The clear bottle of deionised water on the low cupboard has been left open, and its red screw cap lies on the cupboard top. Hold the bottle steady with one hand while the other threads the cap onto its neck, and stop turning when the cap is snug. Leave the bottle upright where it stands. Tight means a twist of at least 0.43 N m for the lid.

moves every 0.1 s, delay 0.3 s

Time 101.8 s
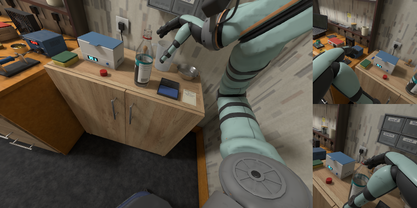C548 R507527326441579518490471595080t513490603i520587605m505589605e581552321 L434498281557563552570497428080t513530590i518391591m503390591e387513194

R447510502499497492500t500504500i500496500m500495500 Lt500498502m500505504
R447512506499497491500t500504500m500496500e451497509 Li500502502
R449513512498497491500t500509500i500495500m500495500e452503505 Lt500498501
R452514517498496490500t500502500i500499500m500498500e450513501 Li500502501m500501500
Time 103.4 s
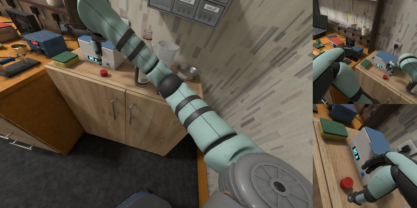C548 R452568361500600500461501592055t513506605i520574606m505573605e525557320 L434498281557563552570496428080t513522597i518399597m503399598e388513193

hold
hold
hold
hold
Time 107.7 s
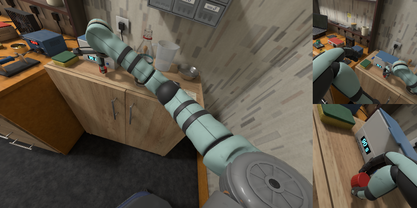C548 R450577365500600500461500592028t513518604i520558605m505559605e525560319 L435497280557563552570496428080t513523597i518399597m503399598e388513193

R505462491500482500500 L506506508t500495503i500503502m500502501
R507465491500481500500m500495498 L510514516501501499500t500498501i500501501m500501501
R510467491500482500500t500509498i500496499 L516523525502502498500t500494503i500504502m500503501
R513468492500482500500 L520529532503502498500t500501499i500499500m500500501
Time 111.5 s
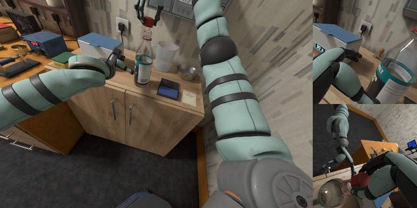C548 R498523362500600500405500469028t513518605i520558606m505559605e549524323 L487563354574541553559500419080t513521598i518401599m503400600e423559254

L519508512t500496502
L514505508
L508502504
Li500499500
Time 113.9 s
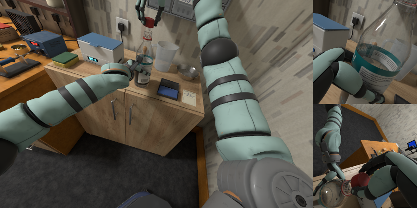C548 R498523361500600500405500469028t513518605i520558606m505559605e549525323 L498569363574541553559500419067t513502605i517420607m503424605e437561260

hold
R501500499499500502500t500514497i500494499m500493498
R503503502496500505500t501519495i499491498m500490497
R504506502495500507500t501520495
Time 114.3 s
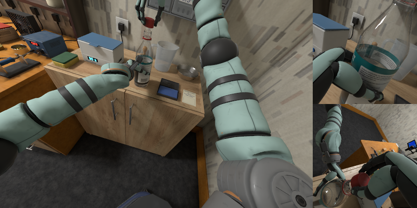C548 R498523361500600500405500469028t513518605i520558606m505559605e549525323 L498569363574541553559500419060t513498605i517426607m504426605e437560260

R503506500496500507500t501520494i499491497m499489496
R501504498497500505500
R499501496
R497500495
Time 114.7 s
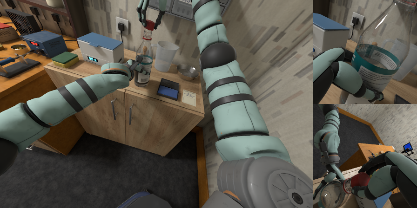C548 R499525362492600494405491469027t513518605i520557606m506559605e550527324 L498569363574542553559500419060t513498605i517426607m504426605e437560259

R496499495t500514497i499494499m500491497
R497500496502500498500
R498501496504500495500
R499502497505500493500
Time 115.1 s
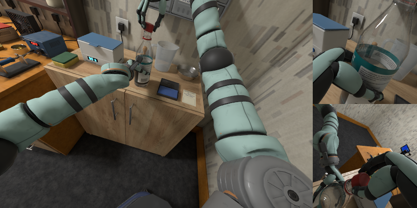C548 R498527362489599493406487470026t513519604i521557605m505559605e552531325 L498569363574541553559500419060t513498605i517426607m504426605e437560259

R500503498505500493500
R500502498503500495500
R500500498
hold
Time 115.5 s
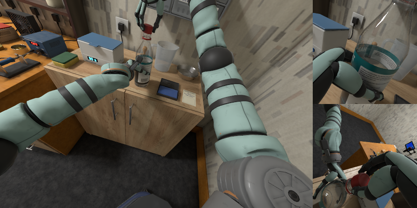C548 R498528361497600498405496469027t513518605i521557605m505559605e551530325 L498569363574541553559500419060t513498605i517426607m504426605e437560260

hold
R500501498501500500500
R500503498
R500503498 Lt500466496m500516498
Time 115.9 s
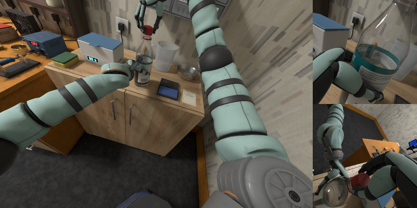C548 R498529362500600500405500469027t513518604i521557605m505559605e551530325 L498569363574542553559500419060t513498605i517426607m504426605e437560259

R500502498500503500500
R500501498500519500500
R500500499500536500500t501517496i498493498
R500500500500545500500t502519495i498492498m500490497
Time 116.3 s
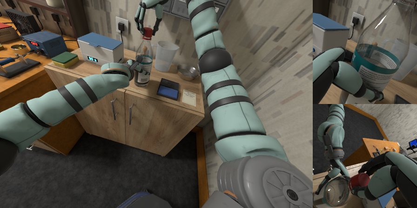C548 R498531362500600501404500471027t513518604i521557605m505559605e552532325 L498569363574542553559500419060t513498605i517426607m504426605e437560260

R500500500500546500500t502521494m500489496e521509499
R499500499500546500500i499491498
R499500499500546500500
R500500500500546500500t502520495 Lt499467496
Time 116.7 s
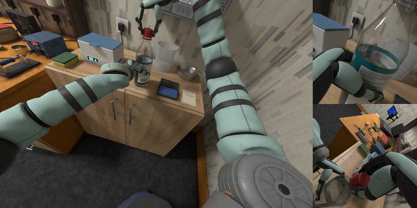C548 R498531362501600501403500523026t512518604i520557605m505559605e560536326 L498569363574542553559500419059t513498605i517426607m504426605e437560260

R501500500500547500500
R500501499500547500500e491482498
R500501499500546500500
R500501500500546500500
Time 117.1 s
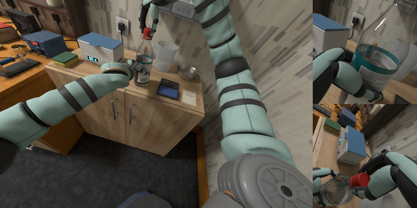C548 R498531362501600500440500580026t512518604i520556605m505559605e567533324 L498569363574542553559500419059t512498605i517426607m504426605e437560260

R500501500500547500500
R500502499500547499500e474460487
R500502499500546499500e470454480 Le500497501
R501502499500546499500e463456476
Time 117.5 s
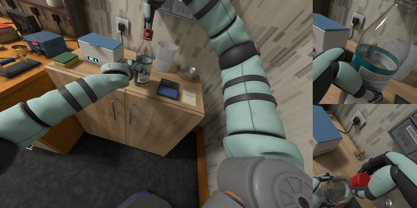C548 R498531362500600499514501599026t512518604i520556605m505558605e560518321 L498569363574542553559500419059t512498605i518426607m504426605e438560260

R502502499500544499500t502516497i499494499m500492498e457464475
R502500499501528500500t501505499i499498499m500497499
Rt500499500i500501500m500501500
R502501499500502500500t500499500i500501500m500501500
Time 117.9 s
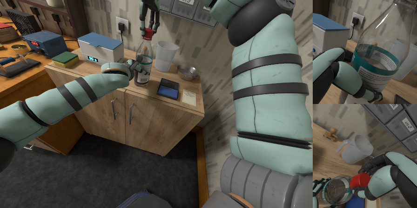C548 R498531362501600499567501574026t512518604i520556605m505558605e551503314 L498569363574541553559500419059t511498605i517426607m504426605e437559260

R501500499500501500500t500499500i500502500m500502500
Rt500498500i500502500m500502500 Lt502467496m500516498
Rt500495500i500507500m500506500
Rt500493500i500510500m500508500
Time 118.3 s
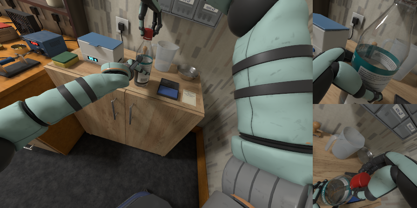C548 R499531362500600499579500562031t512516605i521558605m505560605e544497310 L498569363574542553559500419059t512498605i518426607m504426605e437559260

Rt500495500m500506500
Rt500498500
hold
hold
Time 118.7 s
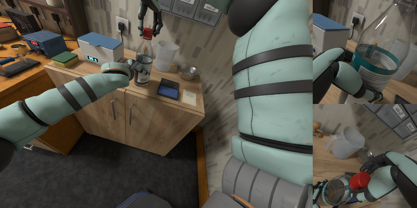C548 R499531362500600499579500562043t512511605i521566605m505567605e544497309 L498569363574542553559500419059t512498605i517426607m504426605e437559260

R500499498500496500500
R500499498500478500500e518505505
R500499498500458500500
R500498498500449501500
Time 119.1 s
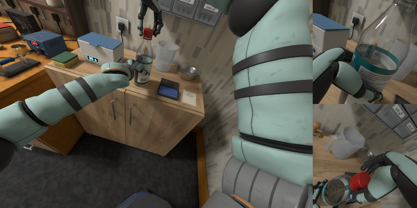C548 R499531362500600499578500562046t512510605i521569605m505568605e544497309 L498569363574542553559500419059t512498605i517426607m504426605e437559260

R500497498500448501500
R500497498501448501500
R500497498500447501500
R500498499500447501500
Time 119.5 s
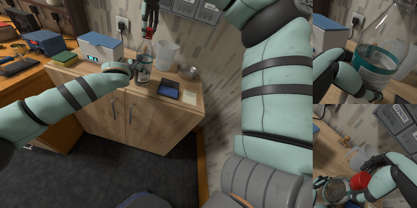C548 R498531362501600499518501598046t512510605i520569605m505568605e563505314 L499569362574542553559500419059t512498605i517426607m504426605e437559260

R500498499500448501500
R499498499500448500500
R499499498500448500500
R499499499499448501500
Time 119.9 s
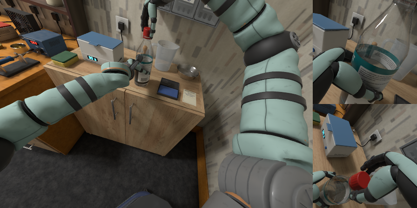C548 R498531362501600500442500581046t512510605i520569605m505568605e575516317 L498569362574542553559500419059t512498605i517426607m504426605e437559260

R499499499499448501500
R499499498500448500500
R499499498501451500500
R499498498501469501500
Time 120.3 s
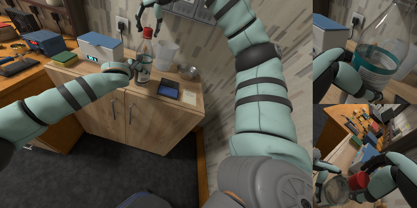C548 R498531362500600500401500516046t512510605i520569605m505568605e571521320 L498569362574542553559500419059t512498605i517426607m504426605e437559260

hold
hold
hold
R501499498500500499500t501503500i499497500m500498500
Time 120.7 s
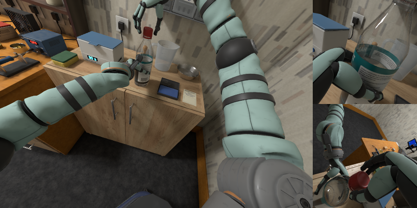C548 R498530362499600500405499469046t512510605i520569605m505568605e560522322 L499569362574541553559500419059t513498605i517426607m504426606e437559259

R502499497t501507500
Rt502522496i499490499m500491498 Lt501468497i500515501m500516499
Rt500504500i500496500m500496500
Rt499497500i500495500m500496501
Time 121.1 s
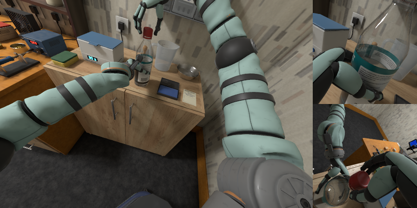C548 R498531362500600500405500469043t513511605i520567605m505568605e560522322 L498569362574541553559500419059t513498605i517426607m504426606e437559260

Rt500509498i500494499m500496500
Rt502529490i499486497m500488496
Rt505542479i498480493m500482492
Rt505540479i498478493m500481492
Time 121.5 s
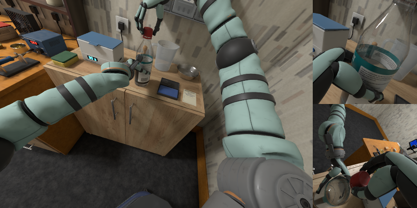C548 R499531361500600500405500469031t513517604i520561605m505562605e560522322 L498569362574541553559500419060t513499605i518425608m504427606e437559260

R500498498500503500500t505541478i497476492m499479491
R500499498500519500500
R500499498500535500500m499478491
R501499498500542500500
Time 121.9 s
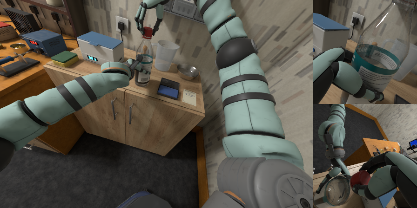C548 R499531361500600500405500470025t514522604i521560605m506561604e560522322 L498569362574541553559500419060t513499605i518425608m504427606e437559260

R500500498500543500500
R499500499500544500500 Lt499467497m500514498
R499499499500544500500
R500500498500544500500
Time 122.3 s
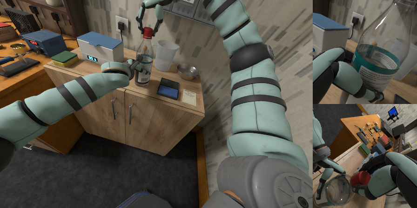C548 R499531361500600500402500521025t513522604i520559605m505561604e571522320 L498569362574542553558500419060t514499605i518425608m504427606e437559260

R500500498500544500500
R500500499500544499500
R500500499500541499500
R500500499500525499500
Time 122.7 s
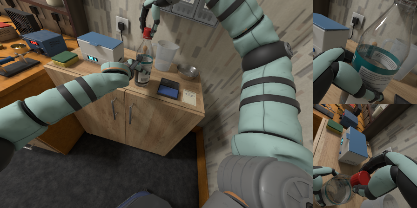C548 R499531361500600500443500582025t513521604i520559605m506560604e576517317 L498569362574541553559500419060t512499605i518425608m503427606e437559260

R501500499500509499500
hold
Rt509542477
R500500499500501500500
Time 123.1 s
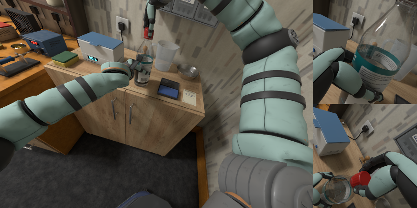C548 R499531362500600501479499598025t511522604i520559605m506561605e572513317 L498569363574541553558500419060t512499605i518425608m503427606e437559260

R500500499499507500500
R500500499499514499500
R500500499499517499500
R500500498500518499500
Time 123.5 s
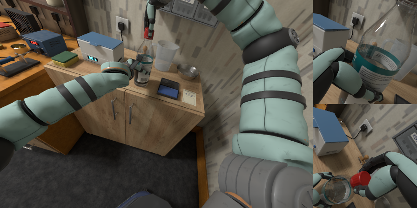C548 R499531362500600501481499598025t511522604i520559605m506561605e571513317 L498569363574542553558500419060t512499605i518425608m503427606e437559260

R500500498500518499500t513542476i497479492m498478490
R500500499499517500500
R500500499499511500500
Rt517542476m498477490
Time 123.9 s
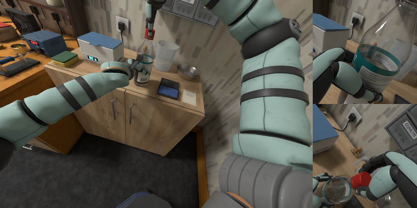C548 R499531361500600501506499600025t506522603i520557605m507562605e567509316 L498568362574542553558500419060t511499605i519426608m504427606e437559260

hold
R501500499 Lt503466497i498515500m500513498
R501500499499502499500t518542475
R500500499499508499500
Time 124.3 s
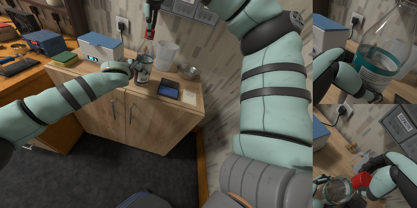C548 R499531361500600501518499598024t505522603i521557605m505562605e564507316 L498568362574542553558500418060t511499605i519425608m504427606e437559260

R500500499499514500500
R500500498499516500500t519542475i496479492
R500500499499516499500
R500500499499511499500
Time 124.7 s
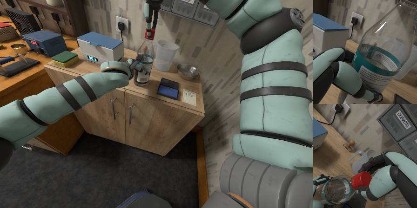C548 R499531361500600501528499596024t506522603i521557605m504562605e562505315 L498568362574542552558500418060t511499605i518426608m504427606e437559260

Rt520543474 Lt505467497i498514500m500514498
hold
hold
Rt513524492i498489497m500488496
